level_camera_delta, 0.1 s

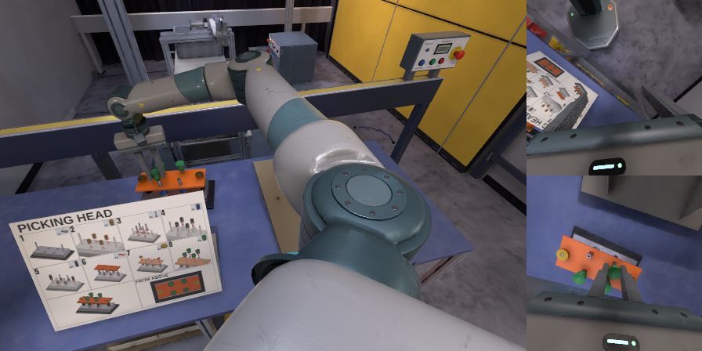R -351 566 573, 0 100 0, -93 0 -36, 27. L -463 352 -15, 0 100 0, -46 0 -89, 128. Base. Head -62 45. Camera 719, 0 70 71, 100 0 0

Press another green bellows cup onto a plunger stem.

R501502500500500500473 L500500500500500500500 B500500500
